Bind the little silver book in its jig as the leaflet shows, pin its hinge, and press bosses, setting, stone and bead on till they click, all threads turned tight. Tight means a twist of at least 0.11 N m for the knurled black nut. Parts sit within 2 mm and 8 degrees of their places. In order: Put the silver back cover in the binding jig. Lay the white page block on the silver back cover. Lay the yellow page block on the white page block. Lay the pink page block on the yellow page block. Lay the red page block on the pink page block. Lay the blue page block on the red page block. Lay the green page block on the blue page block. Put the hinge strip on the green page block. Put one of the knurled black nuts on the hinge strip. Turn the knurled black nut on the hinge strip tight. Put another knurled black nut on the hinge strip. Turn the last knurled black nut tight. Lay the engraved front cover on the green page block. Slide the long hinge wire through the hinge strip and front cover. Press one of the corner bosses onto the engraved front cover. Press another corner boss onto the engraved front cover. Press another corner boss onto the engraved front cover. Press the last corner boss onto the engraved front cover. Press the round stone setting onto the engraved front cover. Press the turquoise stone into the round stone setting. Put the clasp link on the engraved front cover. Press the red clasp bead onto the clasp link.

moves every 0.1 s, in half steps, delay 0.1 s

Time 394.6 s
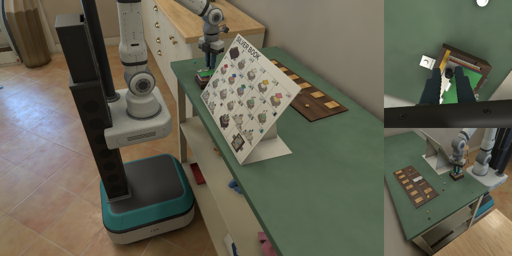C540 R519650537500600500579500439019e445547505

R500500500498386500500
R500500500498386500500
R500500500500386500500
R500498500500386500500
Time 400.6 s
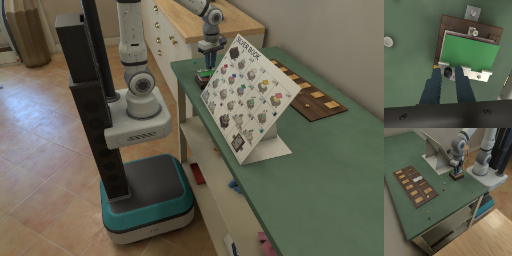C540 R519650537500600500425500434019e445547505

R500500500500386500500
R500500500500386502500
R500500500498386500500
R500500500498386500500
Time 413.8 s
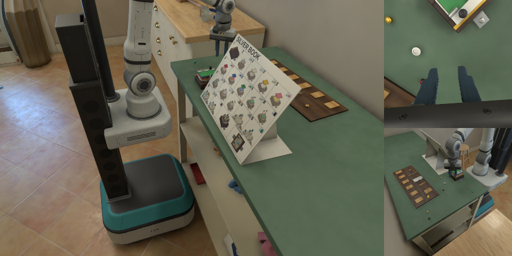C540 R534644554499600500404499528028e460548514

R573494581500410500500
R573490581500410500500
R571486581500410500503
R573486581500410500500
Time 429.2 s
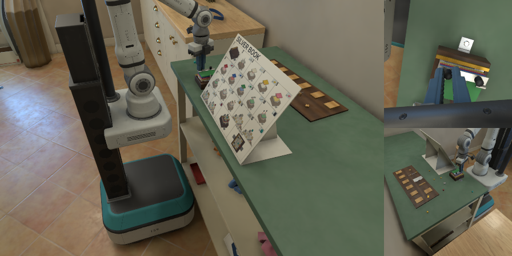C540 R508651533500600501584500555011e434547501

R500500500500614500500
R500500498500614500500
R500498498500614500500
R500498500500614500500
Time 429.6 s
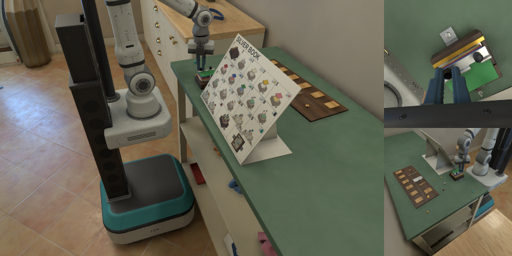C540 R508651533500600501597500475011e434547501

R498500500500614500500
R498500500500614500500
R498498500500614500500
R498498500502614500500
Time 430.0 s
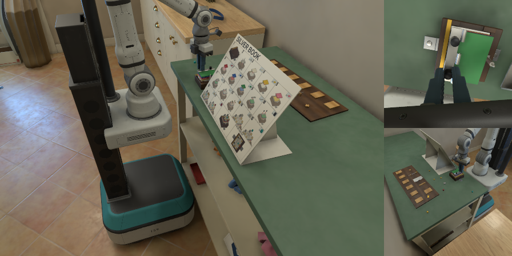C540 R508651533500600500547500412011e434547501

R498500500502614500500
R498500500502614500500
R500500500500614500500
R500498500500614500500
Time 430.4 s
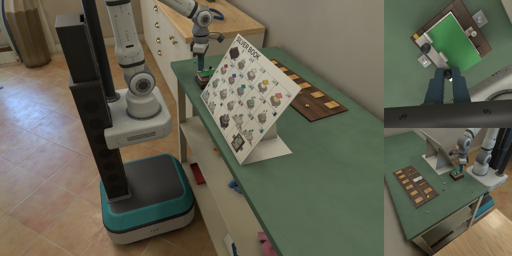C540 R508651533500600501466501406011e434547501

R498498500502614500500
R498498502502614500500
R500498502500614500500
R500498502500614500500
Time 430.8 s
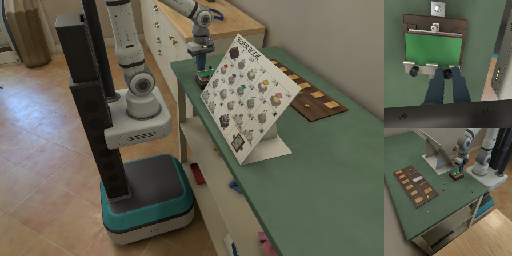C540 R508651533500600500408500462011e434547501

R500498500502614498500
R500500500502614498500
R500498500500614500500
R500498500500606500510
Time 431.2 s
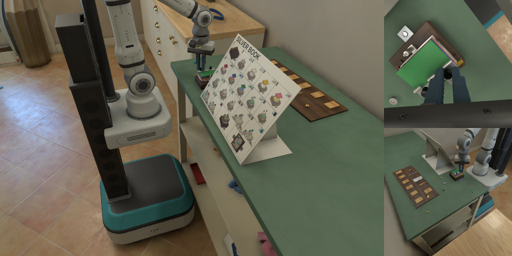C540 R508651533500600501410500543011e434547501

R500498500500568500508
hold
hold
R500500500500492500500
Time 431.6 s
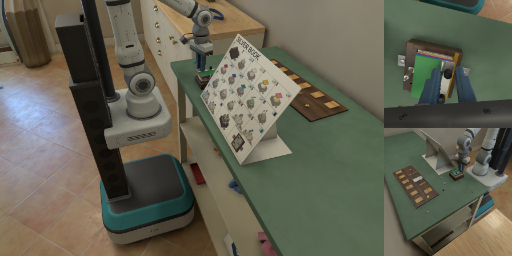C540 R508650533500600500442499581019e434547501

R500500500500454500500
R500500500500412500500
R500500500500390500500
R500500500500386500500
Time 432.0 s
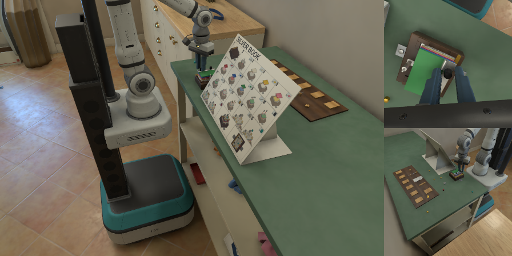C540 R508650533500600500419500559019e434547501

R500500500500386500500
R500500500500386500500
R500500500500386500500
R500500500498386500500
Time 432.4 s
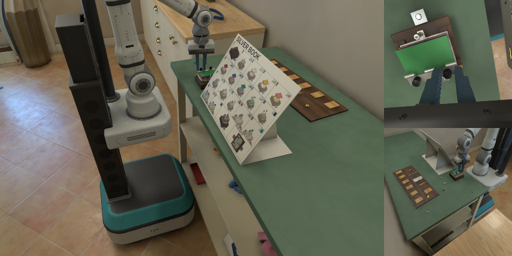C540 R508650533500600501402500480019e434547501

R500500500498386500500
R500500500500386500500
R500500500500386502500
R500498500500386500500
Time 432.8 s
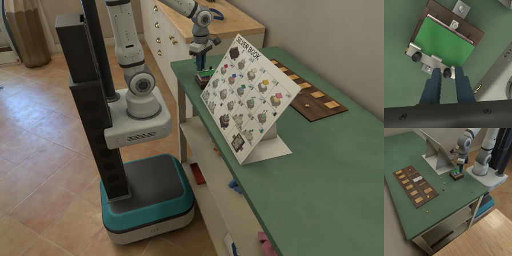C540 R508651533500600501449500414019e434547501

R500498500500386500500
R500500500498386500500
R500500500498386500500
R500500500500386500500
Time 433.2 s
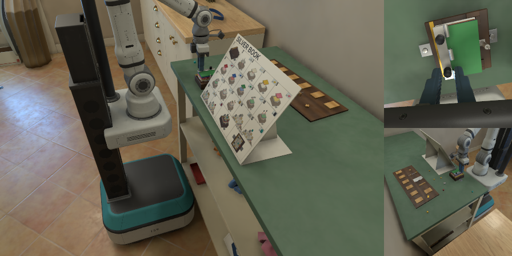C540 R508650533500600501530501404019e434547501

R500500500500386500500
R500500500498386500500
R500500500498386500500
R500500500500386500500
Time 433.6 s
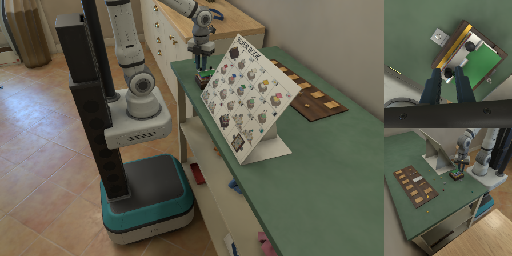C540 R508651533500600500591500458019e434547501

R500500500500386500500
R500500500500386500500
R500498500498386500500
R500498500498386500500
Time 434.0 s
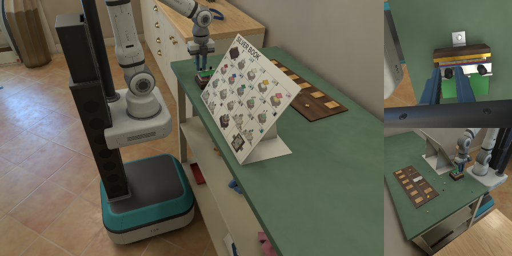C540 R508651533500600501592500539019e434547501

R500500500500386500500
R500500500500386500500
R500500500500386500500
R500500500500394500500
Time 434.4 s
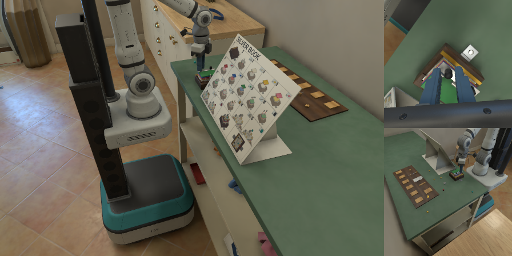C540 R508650533500600501533500594019e434547501

R500500500500434500500
R500500500500474500500
hold
hold
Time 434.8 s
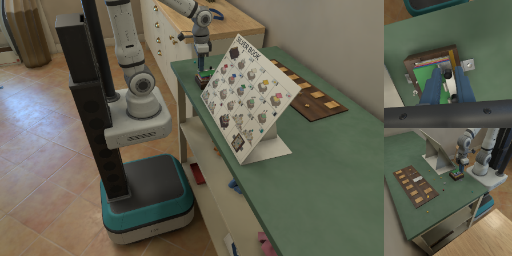C540 R508650533500600501483499599019e434547501

R500500500500502500481
hold
hold
hold
hold
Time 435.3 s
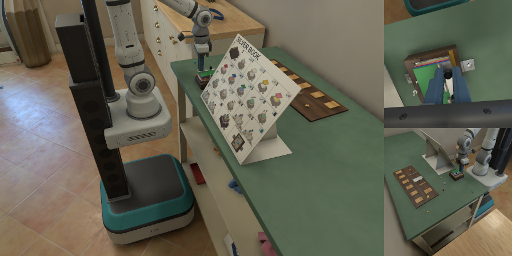C540 R508651533500600501483499599012e434547501

hold
R500500500500508500500
R500500500500546500500
R500500500500588500500
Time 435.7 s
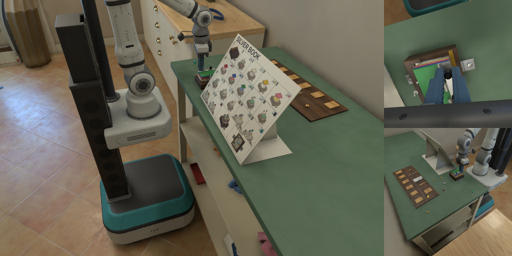C540 R508651533500600501489499599011e434547501

R500500500500608500500
R500500500500612500500
R500500498500614500500
R500500498500614500500
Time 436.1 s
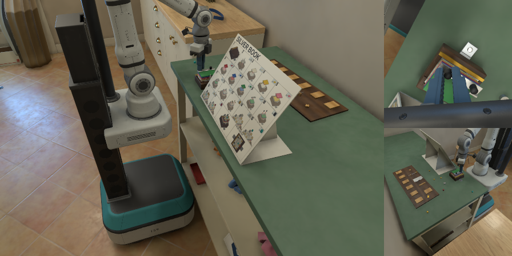C540 R508651533500600500562500578011e434547501

R500500500500614500500
R500500500500614500500
R500500500500614500500
R500500500500614500500
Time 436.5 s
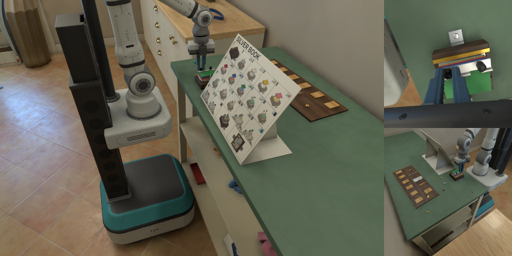C540 R508651533500600500600500506011e434547501

R500500500502614500500
R498500500502614498500
R498500500500614500500
R498500500500614500500
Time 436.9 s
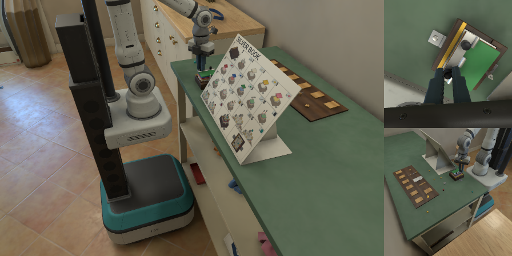C540 R508651533500600501572500431011e434547501

R500500500500614500500
R498500500500614500500
R498500500502614500500
R498500500502614500500
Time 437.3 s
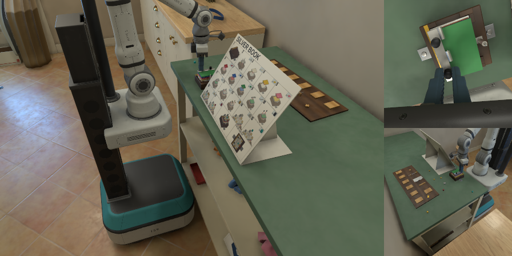C540 R508651533500600500497500400011e434547501

R498500500502614500500
R498500502500614500500
R498500502500614500500
R500500500502614500500
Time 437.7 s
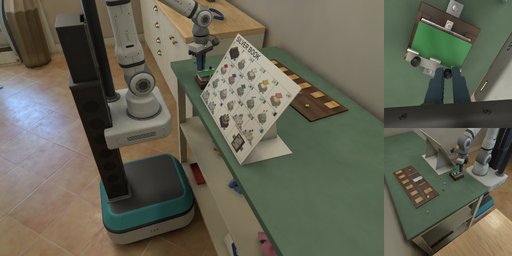C540 R508651533500600500424500435011e434547501

R500500500502614500500
R500500500500614500500
R500500500500614500500
R500500500500614500500
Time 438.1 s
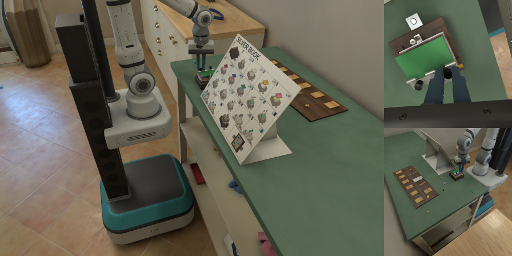C540 R508651533500600500401500513011e434547501

R500500500500614500500
R500498500500606498510
R500498500500568498508
R500498500500526500500
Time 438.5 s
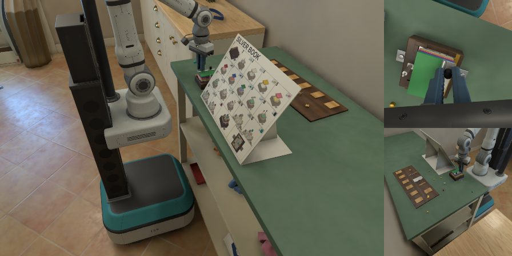C540 R508651533500600500438500578011e434547501

hold
R500500500500492500500
R500500500500454500500
R500500500500412500500
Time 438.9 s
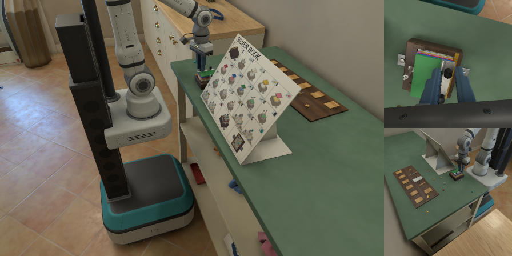C540 R508650533500600500437500578019e434547501

R500500500500390500500
R500500500500386500500
R500500500500386500500
R500500500500386500500
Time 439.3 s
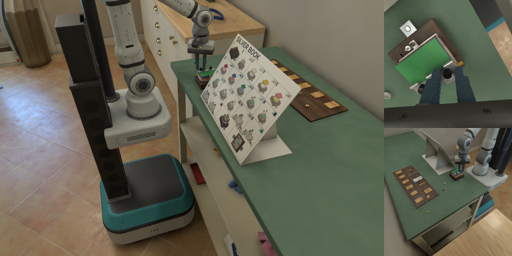C540 R508651533500600500401500511019e434547501

R500500500500386500500
R500500500500386500500
R500500500498386500500
R500498500498386500500
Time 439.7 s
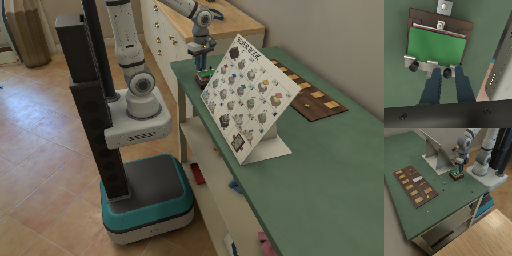C540 R508651533500600501425501434019e434547501

R500498500500386502500
R502500500500386502500
R500500500500386500500
R500500500500386500500
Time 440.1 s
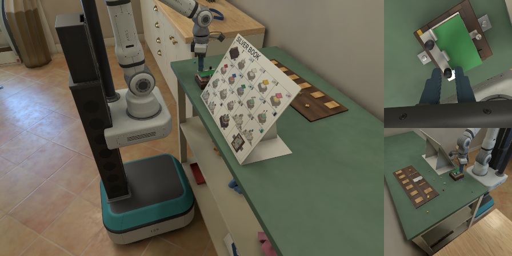C540 R508651533500600501499501400019e434547501

R500500500498386500500
R500500500498386500500
R500500500500386500500
R500500500500386500500
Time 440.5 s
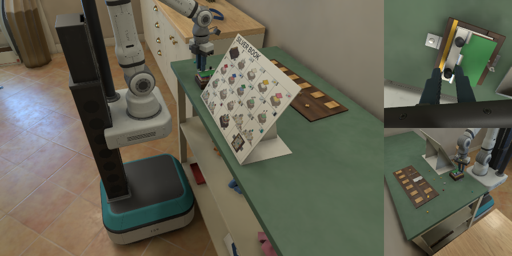C540 R508651533500600500573500432019e434547501

R500500500500386500500
R500500500500386500500
R500500500500386500500
R500500500498386500500
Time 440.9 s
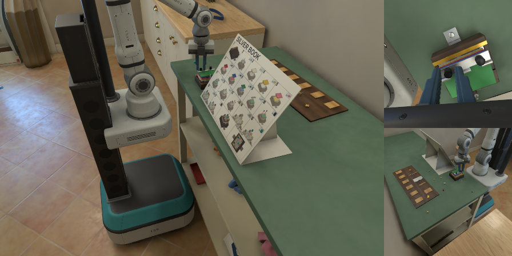C540 R508651533500600501600500508019e434547501

R500498500498386500500
R500498500500386500500
R500500500500386500500
R500500500500386500500
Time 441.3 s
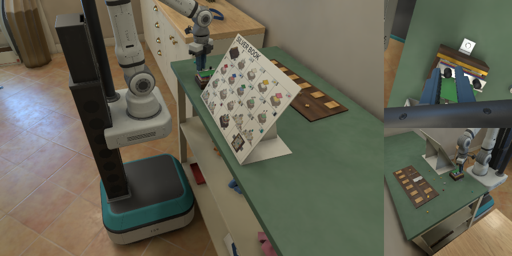C540 R508650533500600500561500579019e434547501

R500500500500386500500
R500500500500394500500
R500500500500432500500
hold
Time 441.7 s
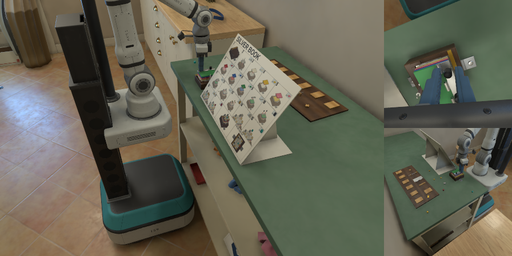C540 R508651533500600500488499599019e434547501

R500500500500496500500
hold
R500500500500500500481
hold
R500500500
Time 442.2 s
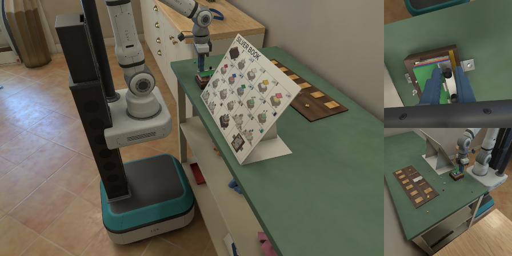C540 R508651533500600500483499599019e434547501

hold
hold
hold
R500500500500508500500
R500500500500548500500
